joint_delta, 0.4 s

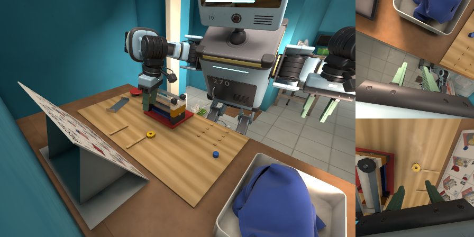R joints 140 35 -91 95 -85 99 -43, 562 -190 152, 9 -11 -99, 97 23 6, 54. L joints 148 71 -85 123 -69 108 -123, 399 334 196, 0 0 -100, 2 -100 0, 39. Torso joints 263. Base. Camera 999 197 470, -72 -42 -55, -52 85 2

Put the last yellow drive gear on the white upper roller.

R459395409463385521503500 B500500500
